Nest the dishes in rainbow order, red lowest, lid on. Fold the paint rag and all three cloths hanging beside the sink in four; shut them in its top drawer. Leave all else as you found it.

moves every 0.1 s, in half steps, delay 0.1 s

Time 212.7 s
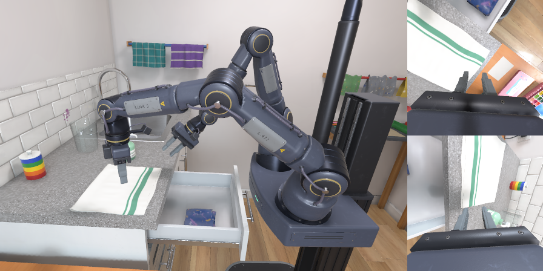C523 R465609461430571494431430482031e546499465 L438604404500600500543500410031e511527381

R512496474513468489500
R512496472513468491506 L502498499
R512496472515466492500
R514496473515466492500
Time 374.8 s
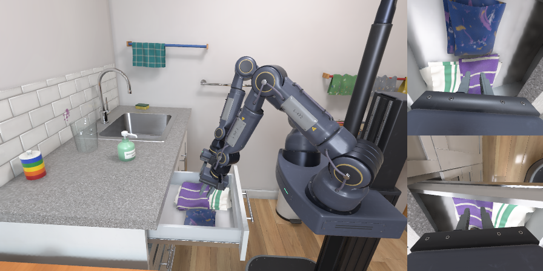C523 R504654485462591484592538496024e549528516 L504654451464591519407463504022e552527428

R513454499 L513454498
R511442499 L511440499500500500504
R511432497 L513432499
R511432497 L511432499
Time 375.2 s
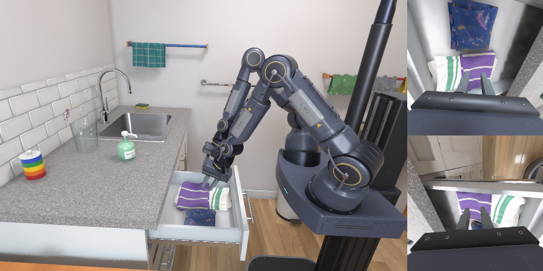C523 R507642485462591484592538496024e555519512 L507642451464591519407463504026e557519425

R509440498 L511440499
R509450498 L509452498
R507466498 L506466500
R504478499 L504476499
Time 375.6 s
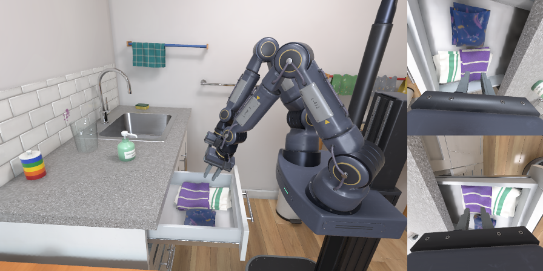C523 R509630484462591484592538496024e565508502 L509631451464591519407463504026e564511418

R502488501 L502488499
Re501496484
hold
hold
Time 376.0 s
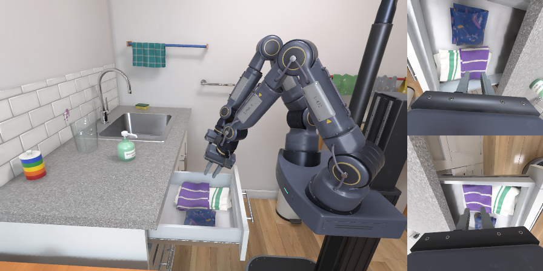C523 R509628485462591484592538496024e568505499 L509628451464591519407463504026e566509417

hold
R505508497501500496500 L504508501499500498500
R509518496502500492497 L508518502498500493496
R516534494504500487500 L513534504498500487500
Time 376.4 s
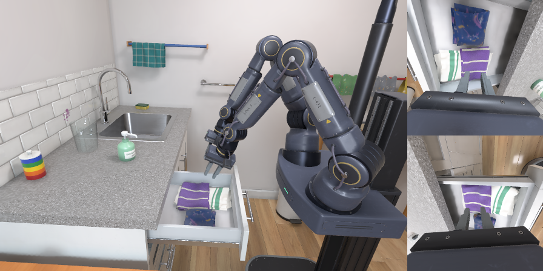C523 R509630484464592484593536496024e567506497 L510630451465592518407464504026e565509417

R521546493503502482500 L517546505495498482495
R526558491504502478497 L522556504493498479500e460538516
R527564491505502474500 L525562507493498475500
R530566490506500473496 L527566508493500473495
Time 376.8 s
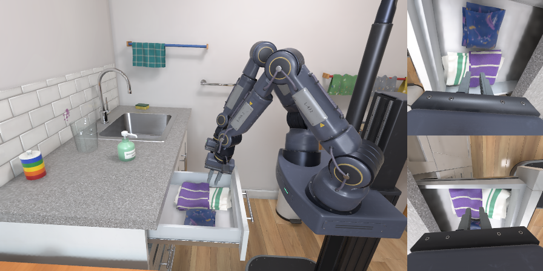C523 R514640483477596487597523496018e560511489 L513640452478597514403478504021e558515419

R527562491505500474495 L523564507493500475500
R523556494504502480500 L519556505495498482500
R518550495504502487500 L515550504498498487500
R511544497502500492500 L510544503498500493500
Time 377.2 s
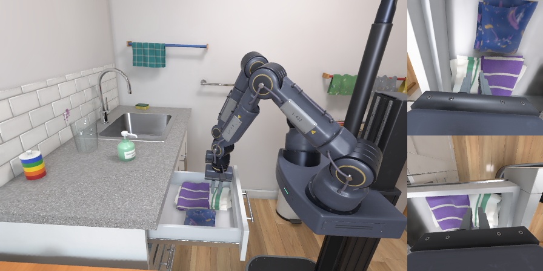C523 R518652482492599490600507496013e550521477 L517652454493599509400493504016e549526421

R507540498 L506540500
R504538501 L502536499500500500497
R502532499 L501532498
R502526499 L502526501
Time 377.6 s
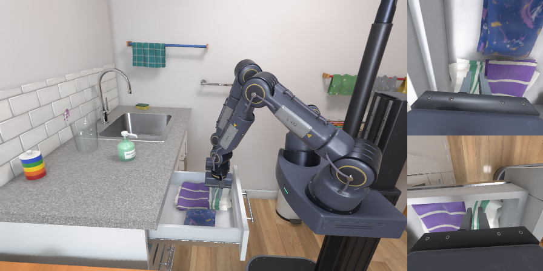C523 R519662481496600491600504496013e544528478 L518662454497600508400496504016e545533424

R501518498 L502518501
R502516499 L502516499
R502514499 L501514498
R500514500e493516496 L501514498
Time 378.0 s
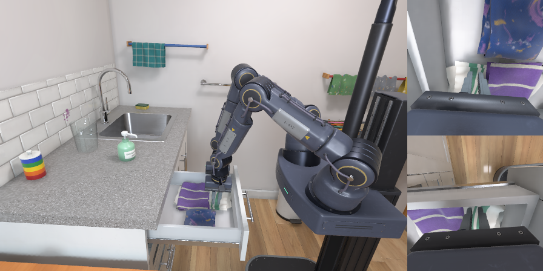C523 R520667481496600491600504496013e542532479 L518667454497600509400496504013e543537425

R500514500e493516496 L502514499
R502514499e492514500 L502514499
R502512501e491512504 L500512500
Re495508503
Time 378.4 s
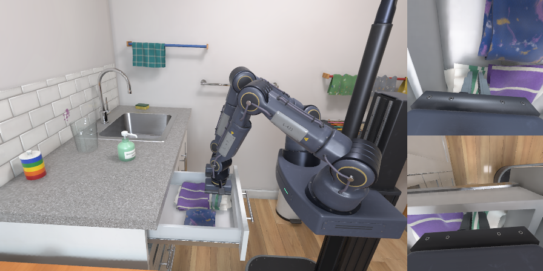C523 R519670481496600491600504496013e540535479 L518670454497600509400496504013e542540426

L502502499
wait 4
R502500499500500500505 L502502499500500500505
hold
hold
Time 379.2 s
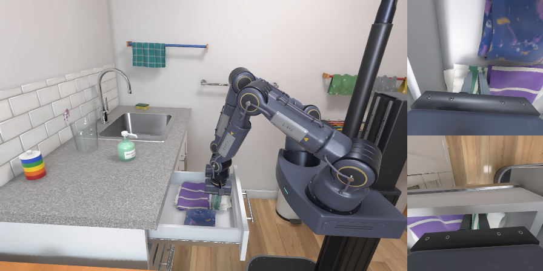C523 R519671481496600491600504496013e539536480 L518670454497600509400496504013e542540426

hold
hold
hold
R500500500500500500506 L502502499500500500506
R498500499 L500502500
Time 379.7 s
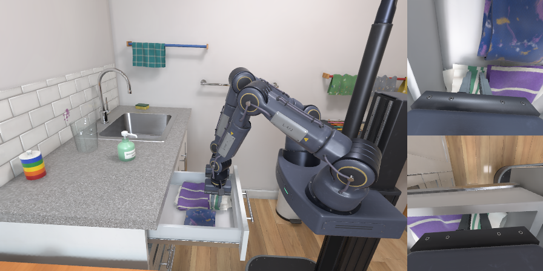C523 R519671481496600491600504496018e539536480 L518670454497600509400496504017e542540426

R496500499500500500505 L498502499500500500505
R494500500 L496502499
R494500500500500500506 L498502499500500500505
R494500500 L496502499
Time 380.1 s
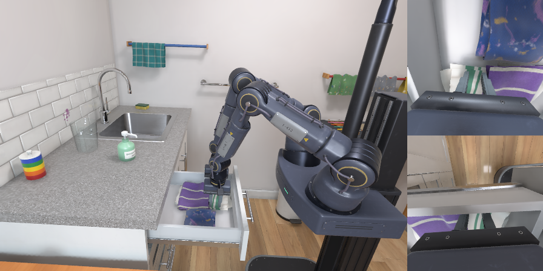C523 R518671481496600491600503496035e539536479 L517670454497600509400496504033e541541426

R494500498500500500506 L496502499500500500505
R494500500 L496502499
R494500500499500502505 L498502499500500500505
R494498500 L496502499
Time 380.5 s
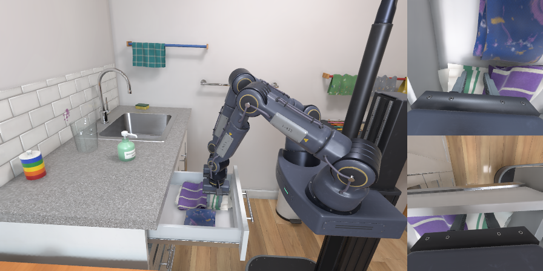C523 R517671481497600491600503496046e539537478 L516670454497600509400497504043e541541425

R494498500501500502506 L496502499500500500505
R494500498 L496502501
R496500499500500500500 L496502499
R494500500 L496502499
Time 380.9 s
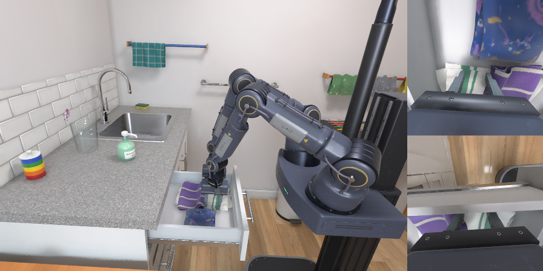C523 R515671481496600492600504496052e539537477 L515670454497600508400497504048e540541425

L496502499
hold
hold
L502502501
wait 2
L504498499
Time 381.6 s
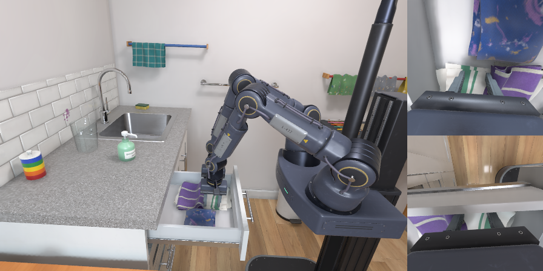C523 R515671481496600491600503496052e539538477 L514670454498600508400497504048e540542424

L506492500
L506486500
L504478499
L504470499
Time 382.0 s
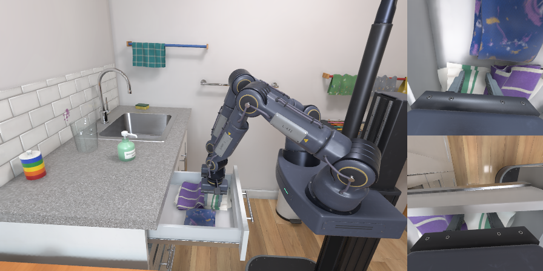C523 R515671481496600491600503496052e539538477 L515669454497600508400497504048e541540424

L502462501
L499462502
L494466500
L481476501
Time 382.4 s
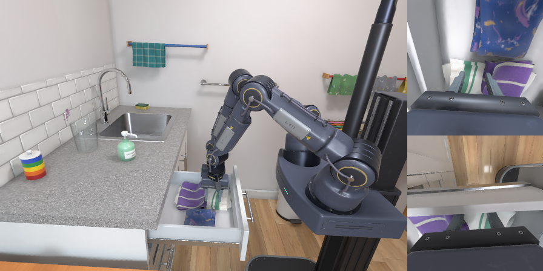C523 R515671481496600491600503496052e539537477 L515662454497600508400497504048e543535422

L466486501
L456494500501500498500
L452496501
L452498501501500498500
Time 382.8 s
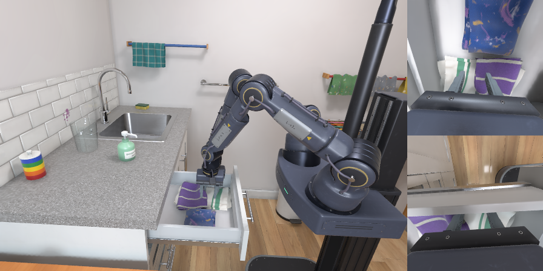C523 R515671482496600491600503496052e539537477 L508659455498600509400497504048e541535419

L454498501501500498500
L466504501501500498500e487526502
L479508502e490522506
L489510501
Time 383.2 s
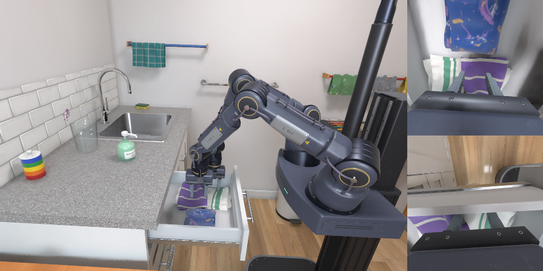C523 R515671481496600491600503496052e539537477 L498659455500600509400499504048e538540417

L496512499500500500500
L498508499
hold
hold
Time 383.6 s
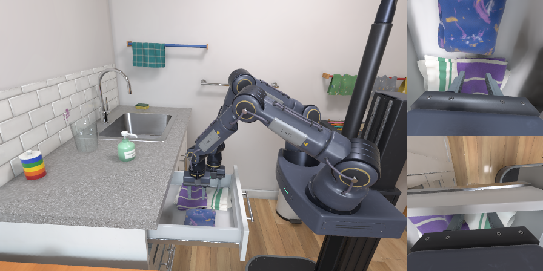C523 R515671481496600491600503496052e539537477 L497661455500600509400500504048e536543418

hold
R502494499 L502492499
R504488499500500500497 L503482497
R506478500500500500496 L505468497
R509470498 L505458495500500500497
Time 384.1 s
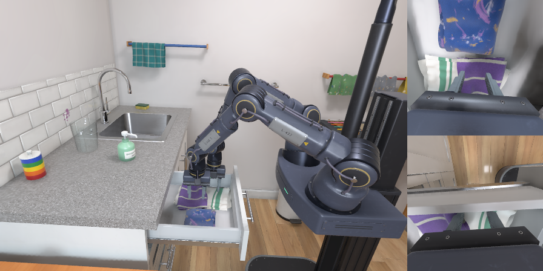C523 R515670481496600491600503496052e540536477 L497660455500600509400499504048e537542417

R513462499 L506446493499500502500
R511456499499500502500 L507438491501500504500
R506448500499500504500 L504428485502502513500
R501444502500500506495 L504426478505502520500
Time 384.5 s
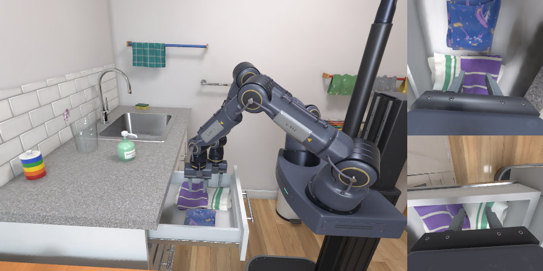C523 R517662481496599491600504496048e544530477 L498649454498600509400498504048e541533415

R493432504499500510500e541452495 L503428474507500527495
R485420508498500514495e549444504 L502426470508500531500
R482410512496500520500 L502426470506502531495
R481406515494498527495 L500426471507502533500
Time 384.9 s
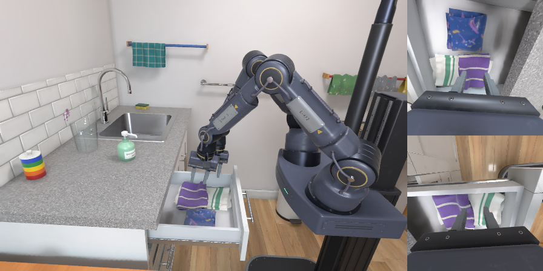C523 R515648482488599490599511496038e553518477 L498634448480597513402479504040e551517410

R482408518493498533500 L497428474507502533495
R483416516493496533497 L491430479510504532500
R479418515496496534500 L477434487512506530500
R474424509500496535500 L464446496515508527496
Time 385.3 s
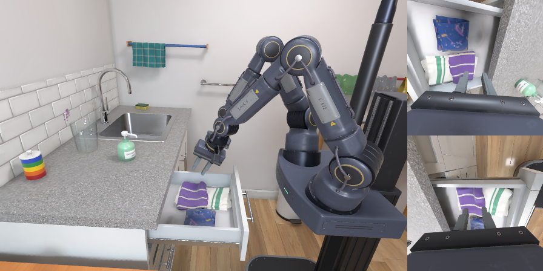C523 R511628486467593485594533496030e568505494 L497618443457588520410456504030e565506406

R465430500509496536500 L452450501517510528500
R459440492516496532496 L448452506518510526500
R455444481521496529500 L447450504520510526500
R454448479521498527500 L448448502519510528500
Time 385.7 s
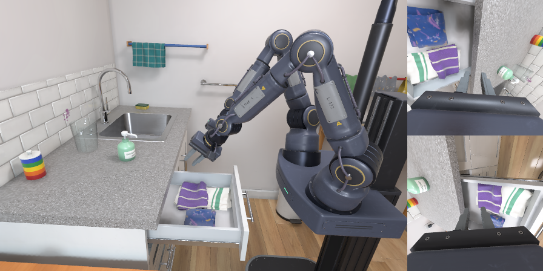C523 R504614487446583488584555502026e578500503 L488607443443575532421439503026e566504399

R455448475521498529500e505494468 L452448499517508528500
R458446473521498529500e502496478 L457446498517506528500
R463442471520498531500e503498476 L460444495518506530500
R466442465520498531500e501498473 L463444490518506530500
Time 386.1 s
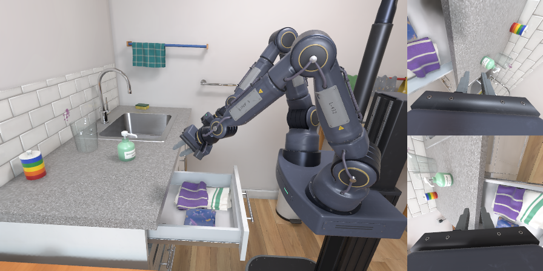C523 R495604482432573498572568512026e580498496 L478598443433560544433426500026e563505391

R469440462518498532500e499500473 L465446484517504530500
R472438461515500533500 L466444482517504530500e487510471
R479438459515498533500 L471446479517502530500e486510475
R484438454514498533500 L474448474514500531500e487510480
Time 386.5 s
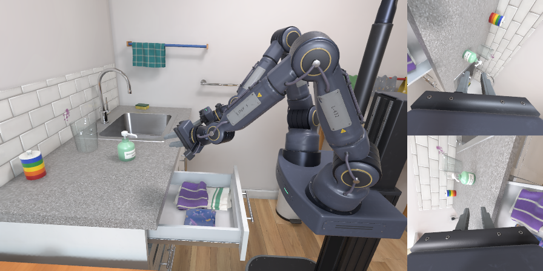C523 R487592475417555506555580523026e581498490 L469586441424538552451413492026e561506385

R489438451513498535500 L479448473514500531500e486510484
R493440452511500534500 L482450468514500531500e485512485
R500440450510500536500 L483450464514500531500
R507442448509498536500 L488452461514498531500
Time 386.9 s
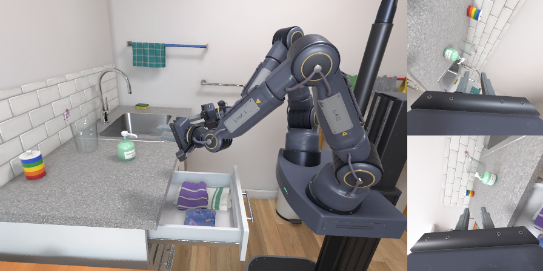C523 R483578464405530509531589533026e581498483 L463574434418512556474405481026e559508381

R515446448507498535500 L493454459514498531500
R521446450506500537500 L496456455514496533500
R527450449506500537500 L501456452514496533500
R533452449504500537500 L504458451512494532500
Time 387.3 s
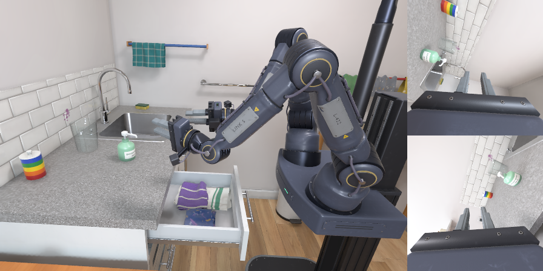C523 R486566453401503510507592538026e581499474 L461564425417487555496404472026e556511377

R539454451502500536500 L508460448512494530500
R544458454500500535500 L510464451511494528500
R542466462499498531500 L510470457509496526500
R538472469499498525500 L510474465507496521500
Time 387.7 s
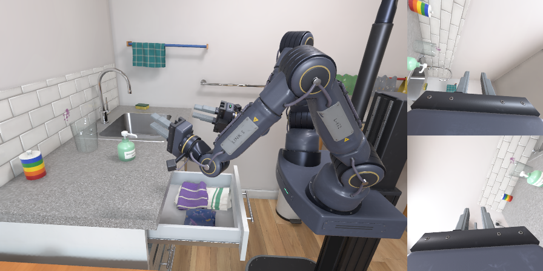C523 R493556442403477509483590540026e582502463 L462556414420465549518408464026e554514373

R526480480499500518500 L507482477506496516500
R518488487499500512500 L506486487503498511500
R510494494500500506500 L504494493
hold
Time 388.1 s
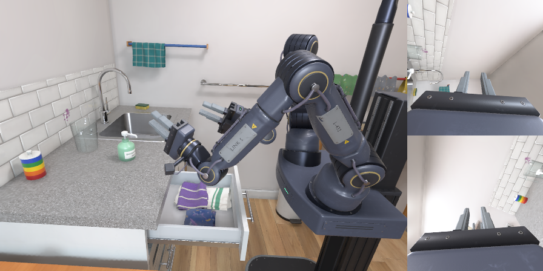C523 R499552437407465509470587539026e583504456 L463552408424454546530413461026e552516372

L503498503
hold
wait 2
L503498505
R503498505
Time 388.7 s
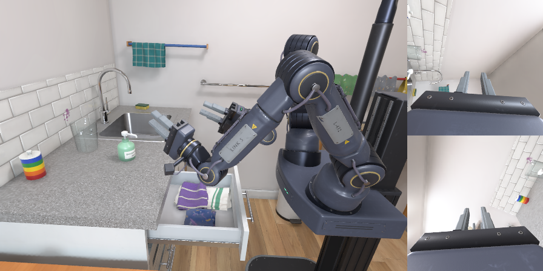C523 R500552436407463508469587539026e583505456 L463552408425453546531413461026e552516371

L503498505
hold
hold
hold
B501498499
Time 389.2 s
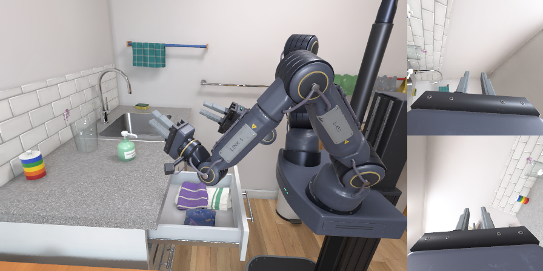C523 R500552437407463509469587539026e583505456 L463552408425453546531413461026e552516372

B504493494
B509486486
B514478479
B518471472
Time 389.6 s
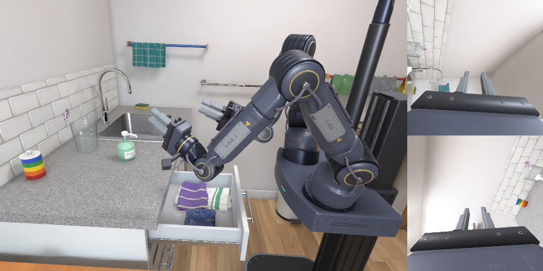C523 R498552442408463510470587540026e581505460 L462552414426453547530413461026e549516376

B521464466
B525457459
B528451454
B530447450
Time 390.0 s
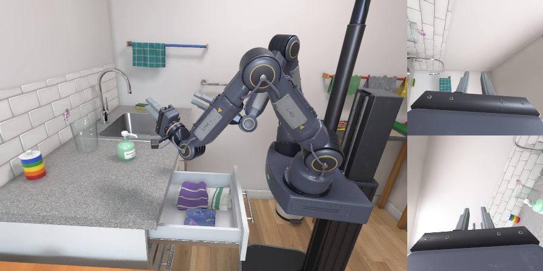C523 R490552475409463521475587543026e576505480 L450552452432453556525413458026e535516399

B532443446
B533440443
B534439443
B535439442
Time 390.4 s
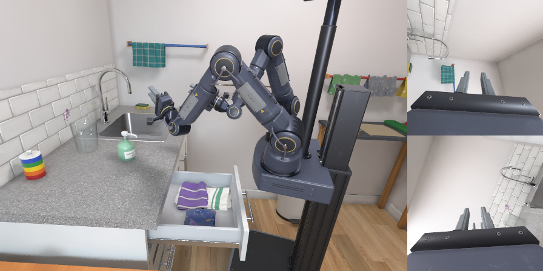C523 R486552523414463535482587546026e571505512 L443552506442453566518413454026e519516439

B535439442
B534439443
B533441444
B530446449
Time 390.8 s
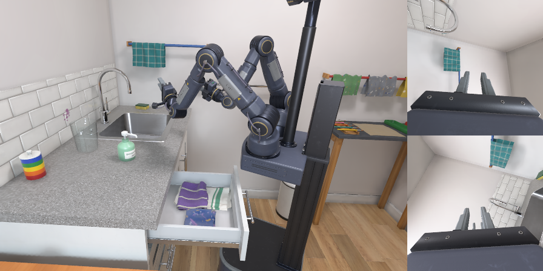C523 R489552573421463550490587549026e572505548 L444552564454453575510413452026e508516485

B528450453
B526455458
B523461462
B519468469
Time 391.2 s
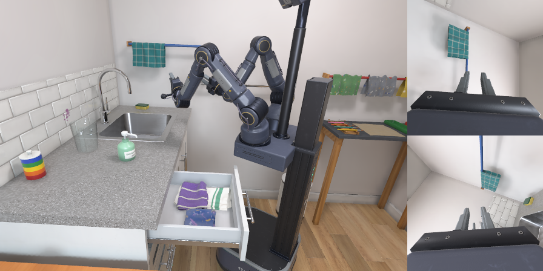C523 R498552608428463559496587550026e577504577 L452552604463453580504413451026e505515524

B515475476
B511482483
B506490490
B504497496
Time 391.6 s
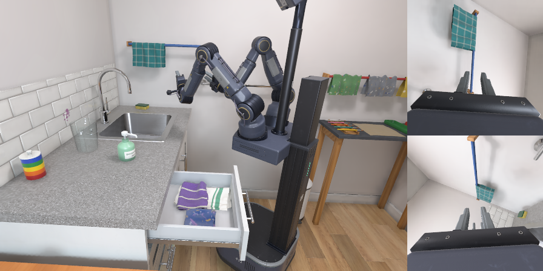C523 R505552630433463564500587550026e582504592 L459552631470453583500413451026e505515545

B509501499
B520503498
B532504497
B543506495
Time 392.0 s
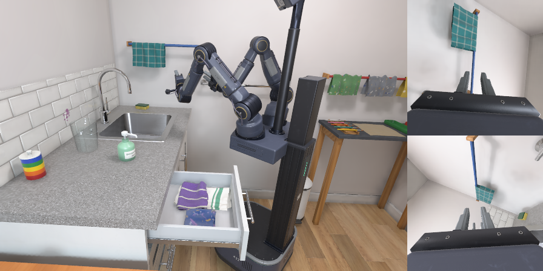C523 R503551632433463565500587550026e579505596 L457551633470453583500413450026e502516549

B552507494
B558508494
B561508494
B565508493
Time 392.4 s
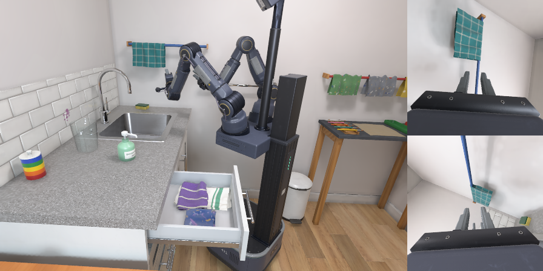C523 R483552649435463566502587550026e562505608 L437552650472453584499413451026e484516563

B564508493
B560508493
B554507494
B545506495
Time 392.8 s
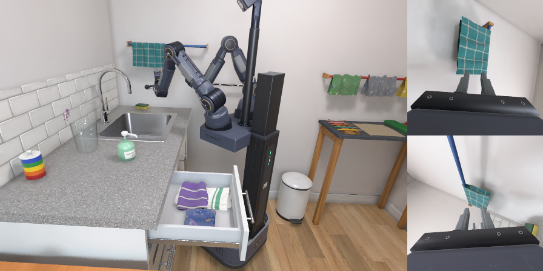C523 R463552667436463567503587550026e541505624 L417552669474453584497413451026e462516581

B536505496
B524503497
B512501499
hold
